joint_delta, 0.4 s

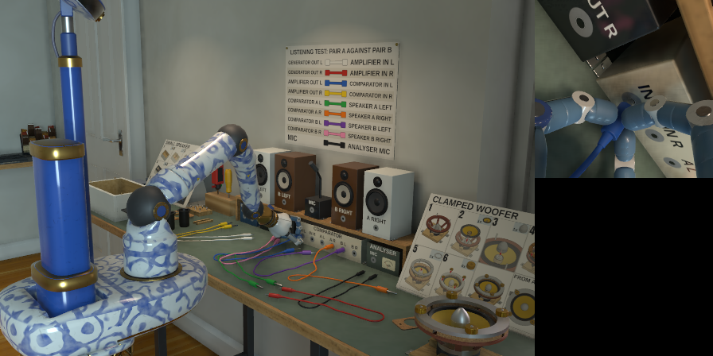R joints -8 59 16 92 38 -36 26, 740 163 33, 84 0 -55, 27 -87 42, 10, tips 0 -14 133, 6 4 131, -14 9 133. Torso joints 525. Base. Camera -591 -1249 642, 63 75 -20, 77 -64 0

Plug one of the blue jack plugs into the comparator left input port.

R500501500499500500500513t500495500i509505501m494503500 B500500500
